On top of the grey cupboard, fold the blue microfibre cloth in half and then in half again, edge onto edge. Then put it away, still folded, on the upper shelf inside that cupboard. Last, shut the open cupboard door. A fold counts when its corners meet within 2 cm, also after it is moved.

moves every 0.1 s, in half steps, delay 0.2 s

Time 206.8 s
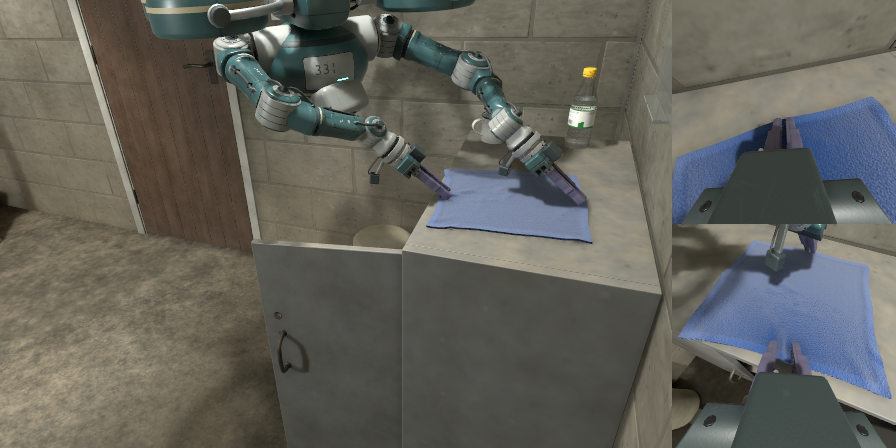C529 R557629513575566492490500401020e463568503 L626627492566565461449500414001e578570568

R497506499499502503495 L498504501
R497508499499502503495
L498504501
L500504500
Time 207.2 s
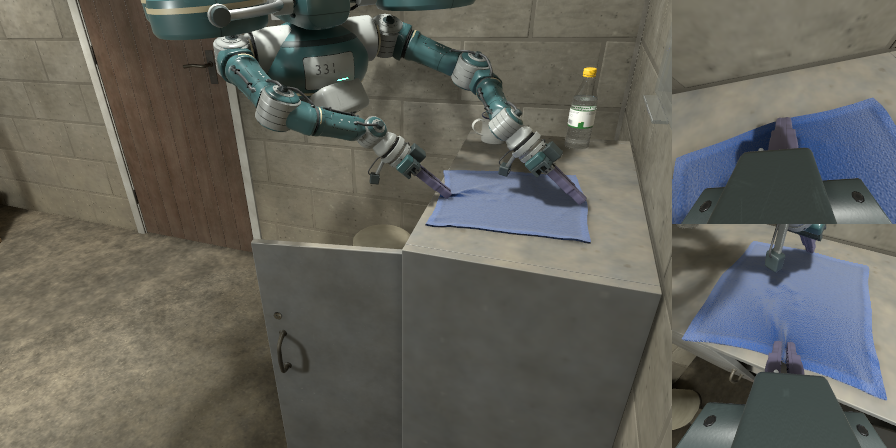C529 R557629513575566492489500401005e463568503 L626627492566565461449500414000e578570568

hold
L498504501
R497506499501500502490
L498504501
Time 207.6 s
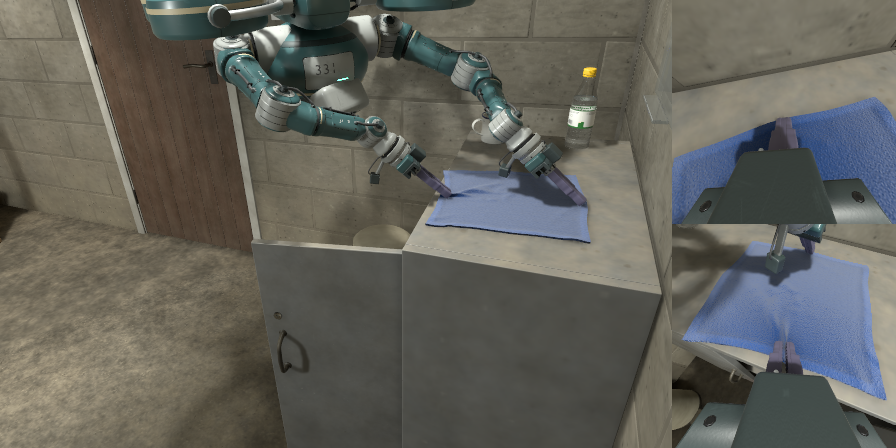C529 R557629513575566492489500401005e463568503 L626628492566565461449500414000e578570567

R497508499
L500504500
hold
L498504501
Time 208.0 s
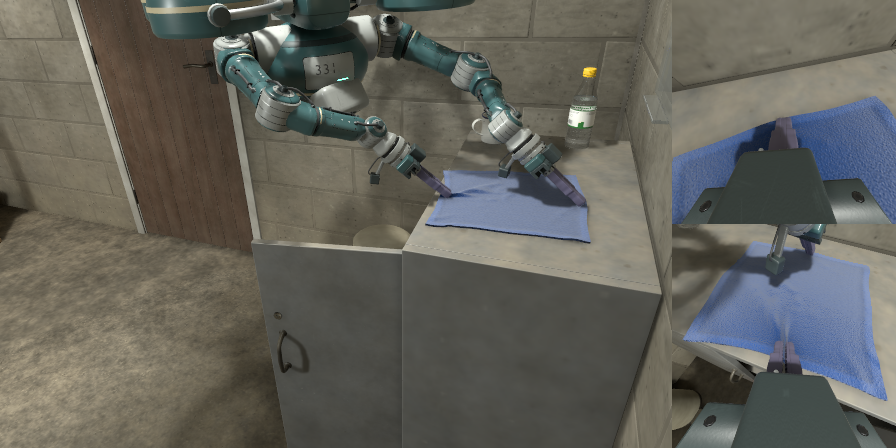C529 R557629513575566492490500401003e463568503 L626629492566565461449500414000e578571567

L498504501
R497506499
L498506501
R497508499
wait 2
L498494501
L497484502501500502532
L491482501
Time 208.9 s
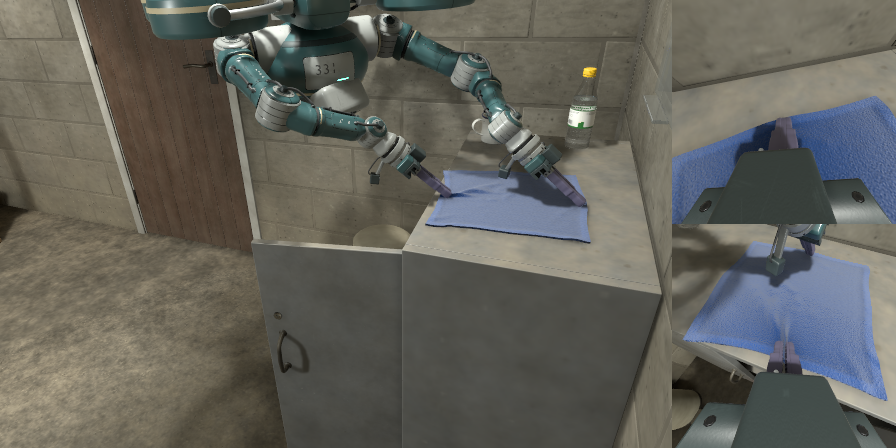C529 R557629513575566492490500401003e463568503 L626629492566564461449500414000e578571567

L485488503
hold
hold
hold
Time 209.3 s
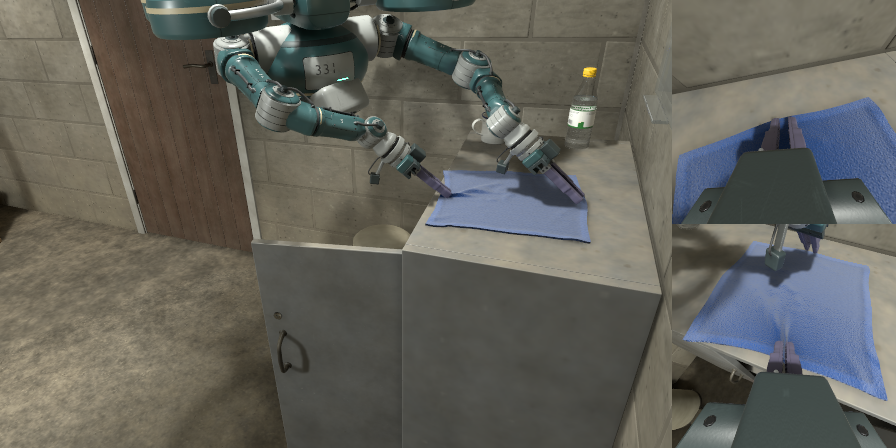C529 R557629513575566492490500401003e463568503 L624626492565565461449500414017e579570568

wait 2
L498500501
L498502501
L498506501
L500512500499500498500
L499512498
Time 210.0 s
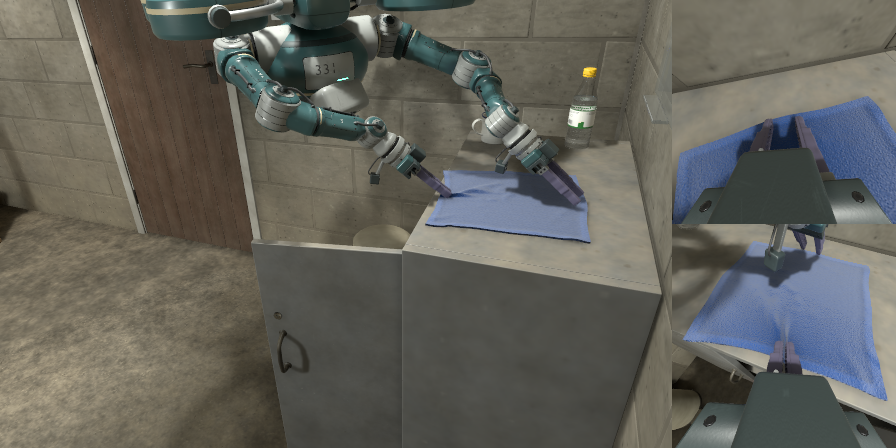C529 R557629513575566492490500401003e463568503 L624626493565565461449500414032e579570569

L498508501
L498504501
L498504501
L500506500
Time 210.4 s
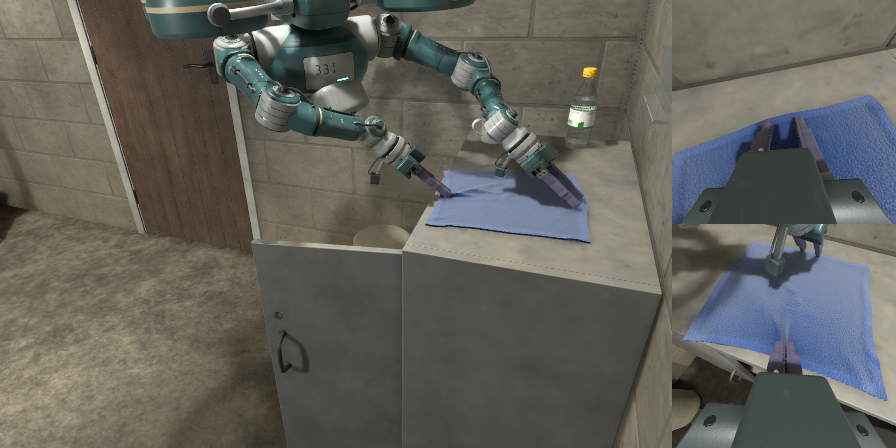C529 R557629513575566492490500401003e463568503 L624628492566564461449500414032e578571568

hold
L498506501
hold
L498506501
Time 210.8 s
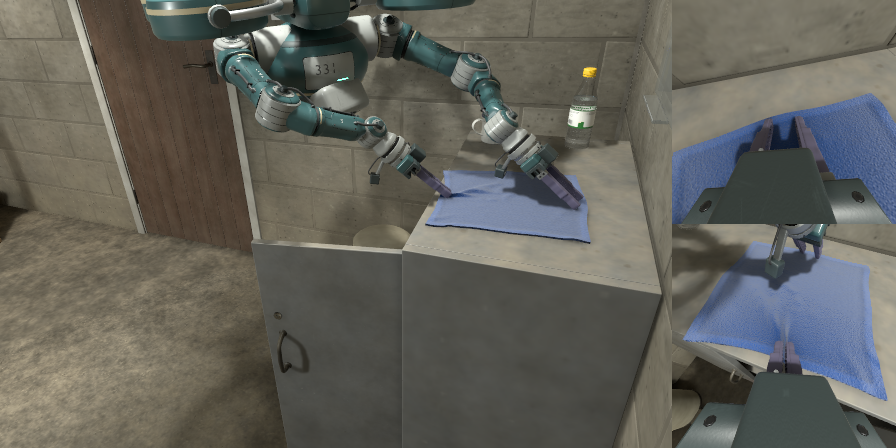C529 R557629513575566492490500401003e463568503 L624628492566564461449500414032e578571568

L498506501
L498508501
L498508501500500500490
L498508501501500502490
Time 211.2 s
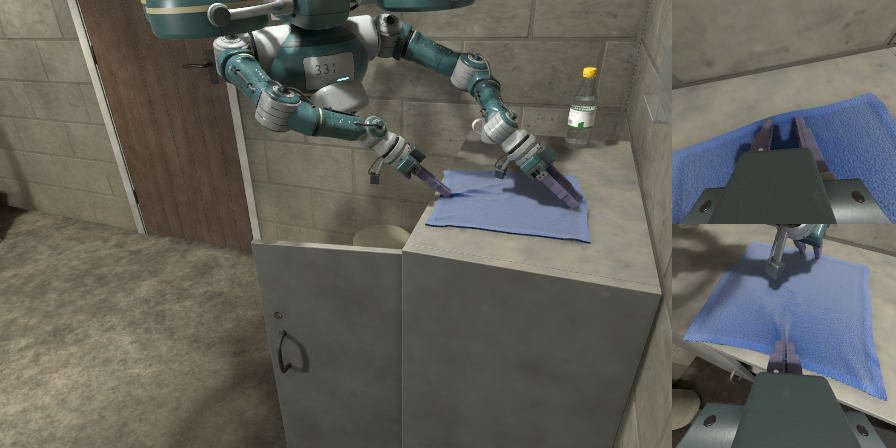C529 R557629513575566492490500401003e463568503 L624629493566564461449500414032e578571568

L498508501501500502490
hold
L498508501501500502490
L498508504501500502490
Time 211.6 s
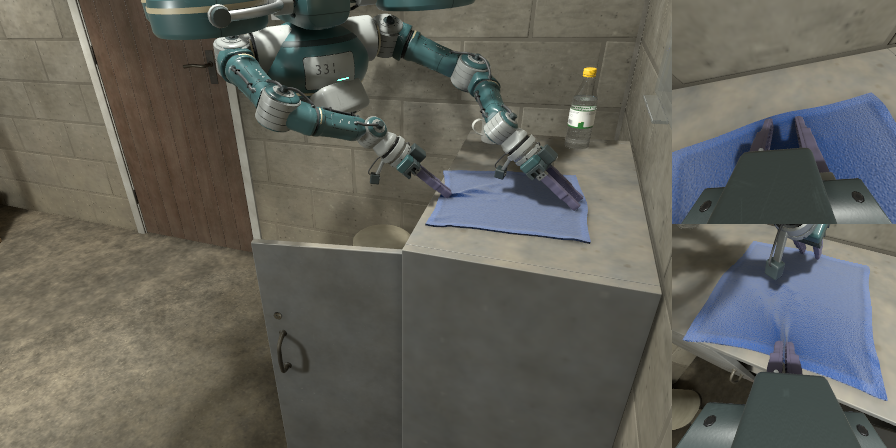C529 R557629513575566492490500401003e463568503 L624629492566564460449500414029e578571568

L498508504501500502490
L498508504501500502493
L497508502501500502494
hold
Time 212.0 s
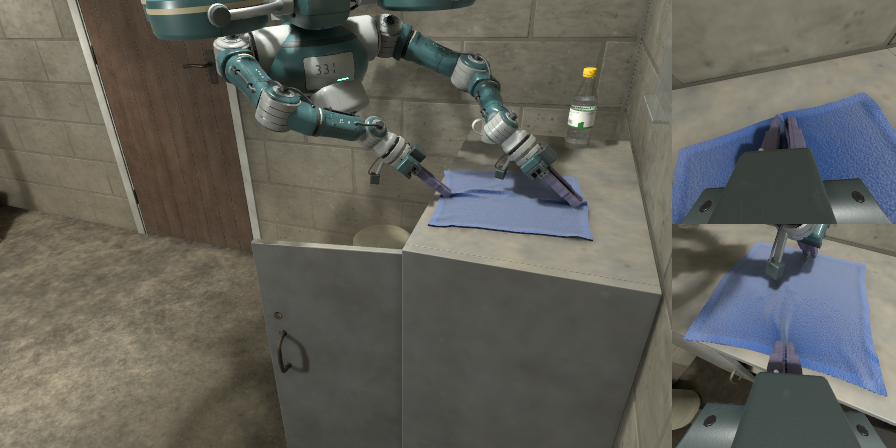C529 R557629513575566492490500401003e463568503 L624629492566564460449500414012e578571568

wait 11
L497510502
hold
L497508502
hold
hold
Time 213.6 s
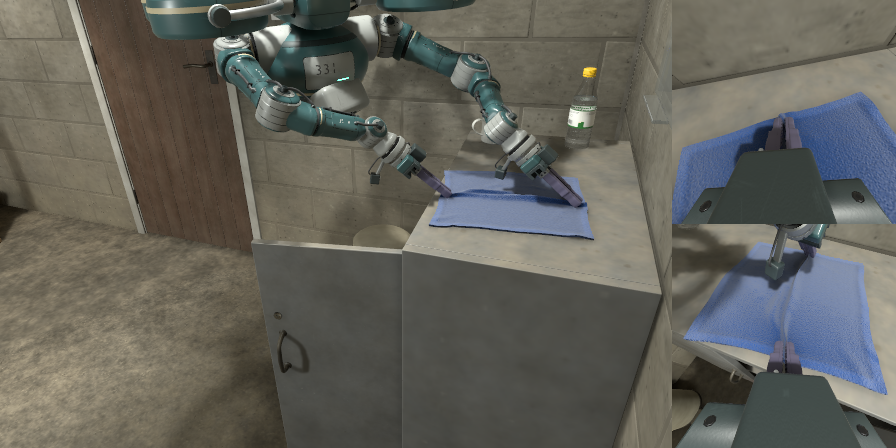C529 R557629513575566492490500401003e463568503 L624629492566564460449500414004e578571568

hold
hold
hold
hold
hold
hold
L497510502
hold
L497508502
hold
hold
hold
hold
hold
hold
hold
L497510502
hold
L497508502
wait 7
Re497512502
Re488534508
Re482548513
Re479556519
Re481560525
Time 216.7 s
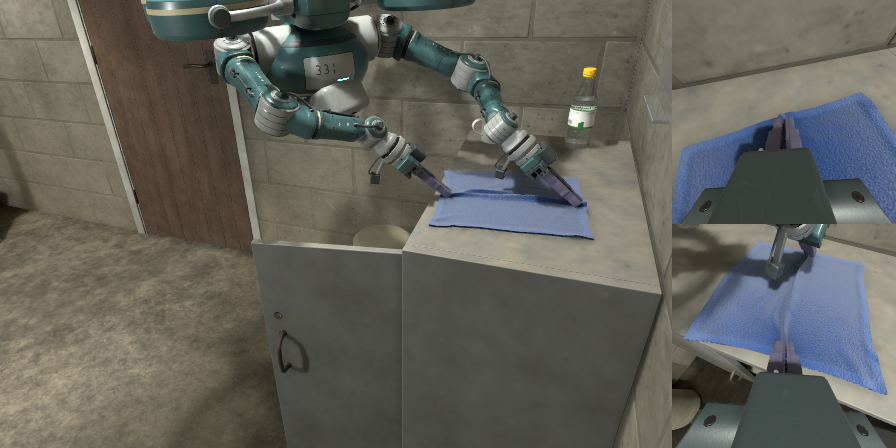C529 R557629513575566492490500401003e462570503 L624629492566564460449500414004e578571568

Re483560531
Re486558536
Re490556541
Re494554548
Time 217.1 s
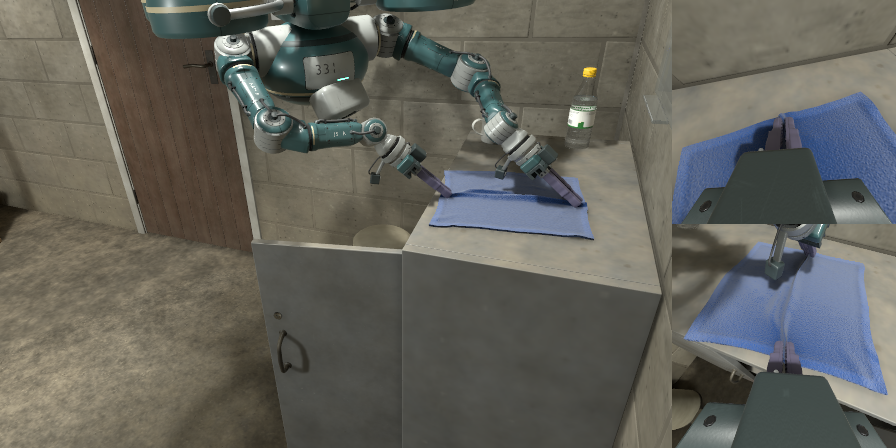C529 R557629513575566493490500401003e458581507 L624629492566564460449500414004e578571568

R496504501e497546546 L497506502
R496490498e500526529 L497492502
R497470492498500501500 L496472505
R500438486499500498500 L498440504499498503500
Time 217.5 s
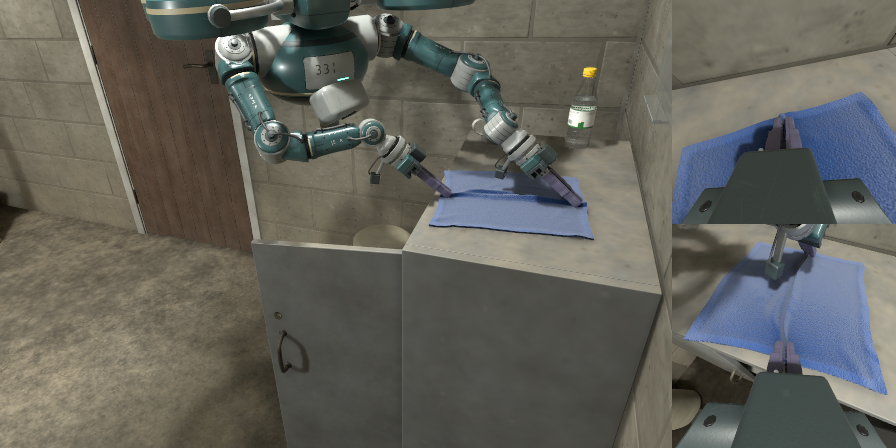C529 R557629513575566493490501401003e456591515 L624629492566564460449500414004e578571568

R503416476498496497500 L502416506497496502500
R503412462497492495500 L504412509490488507500
R501416448494488495500 L504418517485480510500
R498420438492484496500 L506422520479474512500
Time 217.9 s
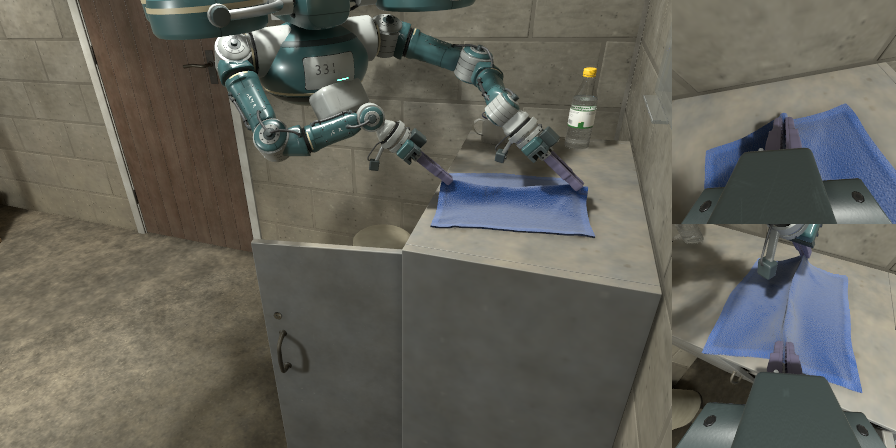C529 R557617510575566493491499400003e457589514 L624617494566564461450498413004e581567571

R499424432491482497500 L506424520477474513500
R500428430491482497500 L508428522476472511500
R503434427487484495500 L505434521476472511500
R510444423478486493500 L498446521474472511500
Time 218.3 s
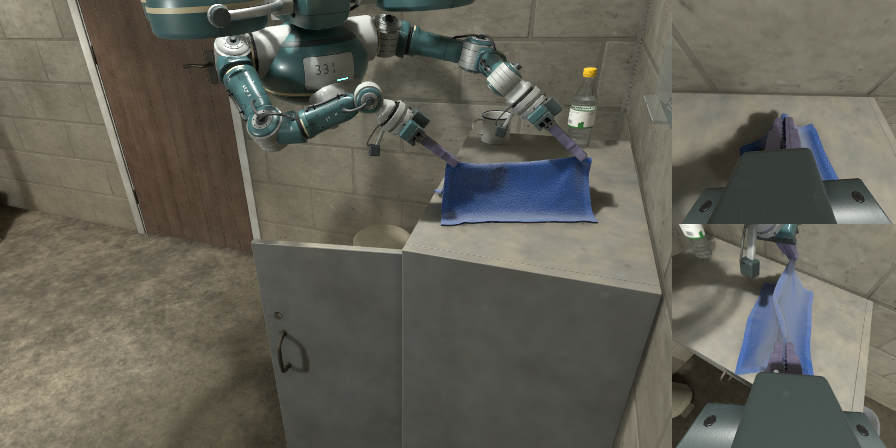C529 R557602498577563497501494400003e457579506 L625602498566565463465482408004e583562575

R515454417470486492500 L492454523471472508500
R519462414466488489500 L488462525472472505500e505488518
R520468416463490489500 L487468524473474504500
R520476428462494490500 L486476519477476502500
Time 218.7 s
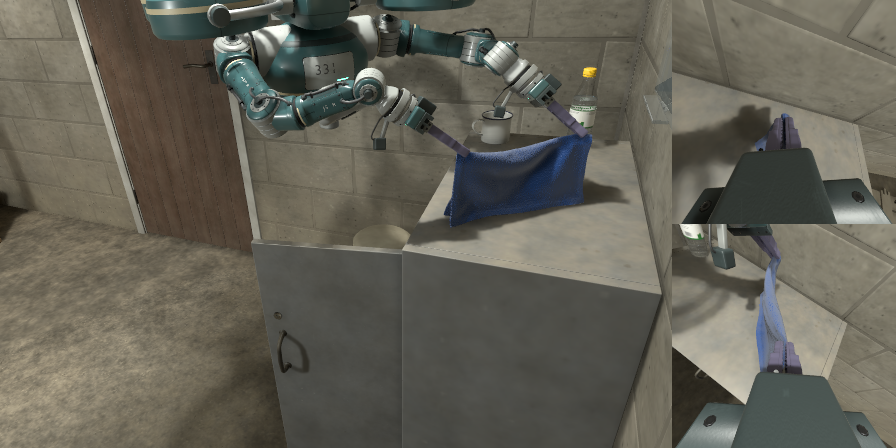C529 R559591483580559496511480403003e459570502 L624591502569562464485464408004e584559578

R520486440459500494500 L486486515480480502500
R519496453459506497500 L485496510483482500500
R517502461460508498500 L487500509486486497500
R518504466461510500500 L485502506487486495500
